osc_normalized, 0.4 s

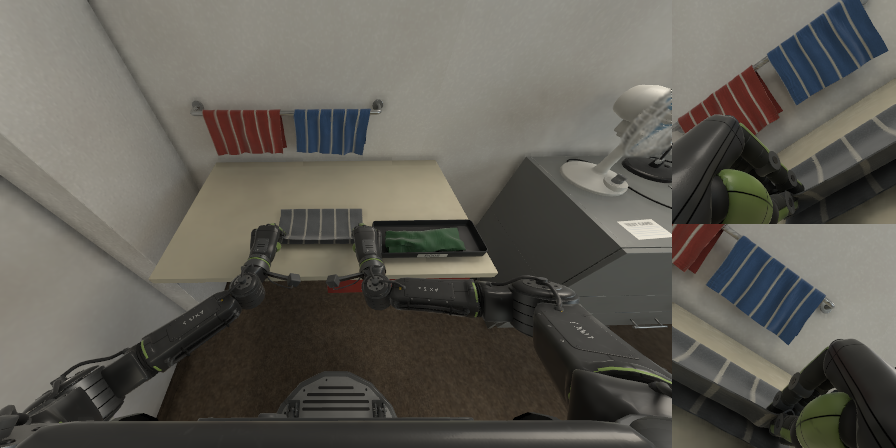R 532 -62 808, 71 10 -70, 70 0 71, 0, tips 12 43 125, 21 52 126, 4 52 126, -13 47 122, -27 49 109. L 534 170 811, 71 -8 -70, -70 0 -71, 0, tips 13 -43 124, 22 -49 125, 2 -48 125, -13 -47 122, -28 -49 109. Base. Head 0 49. Camera 100 0 1359, 66 0 -75, 0 -100 0

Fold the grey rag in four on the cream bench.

[0.000, 0.000, 0.000, 0.000, 0.000, 0.000, 0.81, -0.023, -0.272, 0.091, 0.009, 0.201, 0.055, -0.003, 0.127, 0.027, -0.006, 0.134, 0.013, -0.007, 0.129, 0.006, 0.000, 0.000, 0.000, 0.000, 0.000, 0.000, 0.84, -0.020, 0.260, 0.091, 0.015, -0.172, 0.045, -0.002, -0.138, 0.029, -0.006, -0.103, 0.000, -0.002, -0.100, 0.001, 0.000, 0.000, 0.000, 0.000, 0.000]
